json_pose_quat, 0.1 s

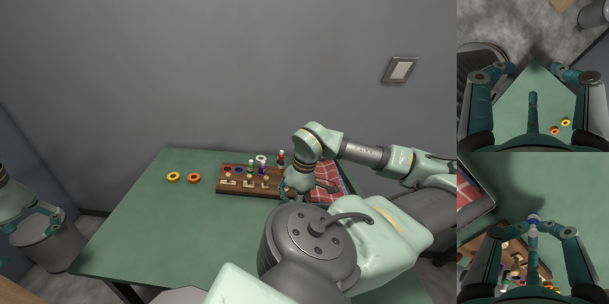R 76 -519 67, 0 0 -100, 61 79 0, 13, tips 0 -14 146, 13 8 146, -13 8 146. L 532 -41 183, 16 13 -98, 98 6 17, 67, tips 0 41 146, 36 -21 147, -36 -21 146. Base. Head -60 34. Camera 67 -80 534, 41 -71 -57, -87 -50 0
{"right": {"position": [0.076, -0.519, 0.067], "rotation": [0.000, -0.325, -0.946, 0.000], "gripper": 0.013, "thumb": [0.000, -0.014, 0.146], "index": [0.013, 0.008, 0.146], "middle": [-0.013, 0.008, 0.146]}, "left": {"position": [0.532, -0.041, 0.183], "rotation": [0.012, 0.678, 0.728, 0.102], "gripper": 0.067, "thumb": [0.000, 0.041, 0.146], "index": [0.036, -0.021, 0.147], "middle": [-0.036, -0.021, 0.146]}, "base": [0.000, 0.000, 0.000], "head": [-1.052, 0.601]}

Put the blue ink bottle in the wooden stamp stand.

{"right": {"position": [0.076, -0.519, 0.069], "rotation": [0.000, -0.325, -0.946, -0.001], "gripper": 0.000, "thumb": [0.000, -0.005, 0.142], "index": [0.000, 0.000, 0.139], "middle": [-0.001, 0.001, 0.139]}, "left": {"thumb": [0.000, 0.042, 0.146]}}
